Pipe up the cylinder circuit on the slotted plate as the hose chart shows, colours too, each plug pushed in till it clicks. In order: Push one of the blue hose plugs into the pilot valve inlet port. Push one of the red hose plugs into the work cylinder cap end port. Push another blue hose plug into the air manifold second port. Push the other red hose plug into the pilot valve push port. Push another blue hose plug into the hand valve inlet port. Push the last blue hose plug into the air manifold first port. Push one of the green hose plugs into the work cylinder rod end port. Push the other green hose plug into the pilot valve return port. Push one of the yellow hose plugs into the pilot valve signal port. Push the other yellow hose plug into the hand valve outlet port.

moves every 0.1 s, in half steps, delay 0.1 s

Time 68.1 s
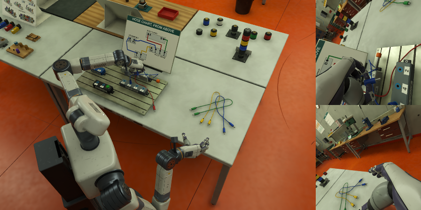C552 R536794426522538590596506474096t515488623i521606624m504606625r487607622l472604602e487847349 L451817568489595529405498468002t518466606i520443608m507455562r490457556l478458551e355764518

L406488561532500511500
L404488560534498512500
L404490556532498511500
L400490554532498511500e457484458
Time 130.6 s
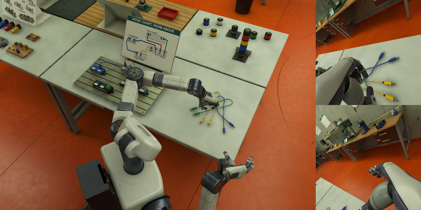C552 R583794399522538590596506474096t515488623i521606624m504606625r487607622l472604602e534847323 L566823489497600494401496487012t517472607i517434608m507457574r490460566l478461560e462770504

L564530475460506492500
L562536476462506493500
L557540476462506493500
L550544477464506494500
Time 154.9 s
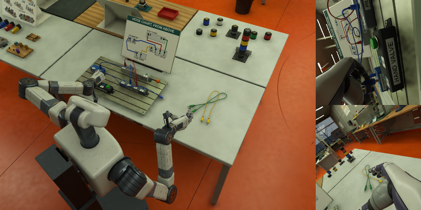C552 R517794466490538592599506509096t515488623i521606624m504606625r487607622l472604602e498847377 L385830569454544577415502447002t516466606i518443608m507455562r490457556l478458550e318770493

L503510499
L501510498
L500510500
L500510500
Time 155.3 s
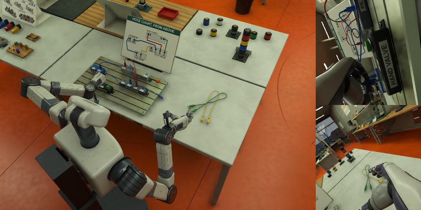C552 R517794466490538592599506509096t515488623i521606624m504606625r487607622l472604602e498847377 L386832569453541579415503448002t516466606i518443608m507455562r490457556l478458550e319771494

L497508497
L492506494
L492508494
L494510498t503489494i502510494
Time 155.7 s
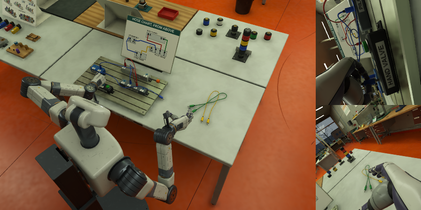C552 R518794466490538592599506509096t515488623i521606624m504606625r487607622l472604602e498847377 L385833568454541579415504448002t516466606i518443608m507455562r490457556l478458550e319771494

Lt503487493i503512493
Lt503486492i503513492
Lt503484491i503515491
Lt503483490i503516490
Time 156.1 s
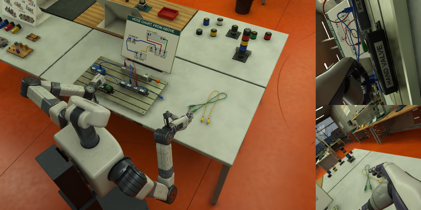C552 R518794466490538592599506509096t515488623i521606624m504606625r487607622l472604602e498847377 L385833568454541579415504448001t516465606i518443608m507455562r490457556l478458550e319771494

Lt504482489i504517489
L498502499
L500494500
L500490500
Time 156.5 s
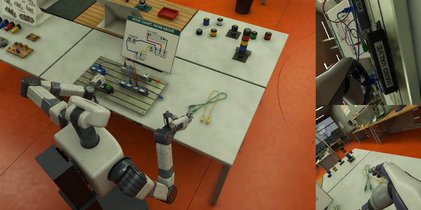C552 R517794466490538592599506509096t515488623i521606624m504606625r487607622l472604602e498847377 L385833568453541578415504448001t517465606i518443608m507455562r490457556l478458550e319771494

Lt502484490i503516490
Lt501488494i502512494
Lt501492496i502508496
hold
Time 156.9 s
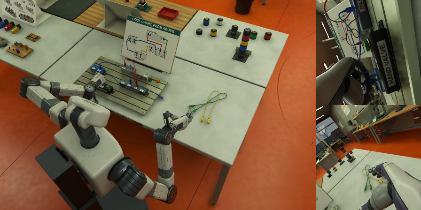C552 R518794466490538592599506509096t515488623i521606624m504606625r487607622l472604602e498847377 L385832568453541579415503448001t516465606i522443608m507455562r490457556l478458550e319770494

hold
Lt502491495
hold
L502496501
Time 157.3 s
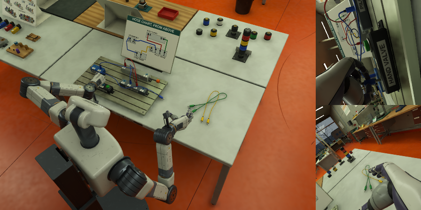C552 R517794466490538592599506509096t515488623i521606624m504606625r487607622l472604602e498847377 L385832568453541578415503448002t516466606i520443608m507455562r490457556l478458550e319770494

L502476501
L502450501
L500430500
L498424499
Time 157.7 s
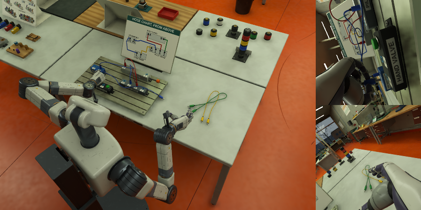C552 R517794466490538592599506509096t515488623i521606624m504606625r487607622l472604602e498847377 L385824568453541578415503448002t516466606i520443608m507455562r490457556l478458550e316770491

L498436499e481500477
L500454500e487506484
L499476502t503490495i500509495
Lt503491495i500508495
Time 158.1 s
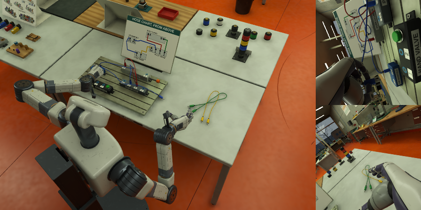C552 R517794466490538592599506509096t515488623i521606624m504606625r487607622l472604602e498847377 L385814568453541578415503448002t516466606i520443608m507455562r490457556l478458550e314770487

hold
L500500500
hold
L513500495
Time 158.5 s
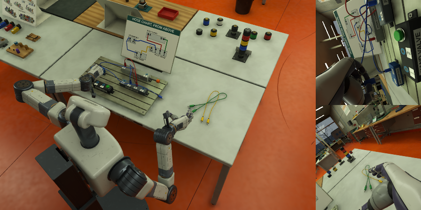C552 R517794466490538592599506509096t515488623i521606624m504606625r487607622l472604602e498847377 L385813568453541578415503448002t517466606i519443608m507455562r490457556l478458550e314770487

L533500483496502498500
L557500472488504497500
L574500461476508495500
L587500458468510493500
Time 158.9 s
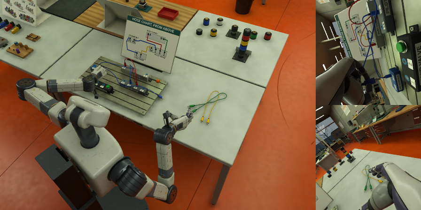C552 R517794466490538592599506509096t515488623i521606624m504606625r487607622l472604602e498847377 L395814563456548576413501450002t518466606i519443608m507455562r490457556l478458550e318770492

L590500455463512491500
L592502456461512490500
L593502454461512490500
L593504454461512490500t500491496
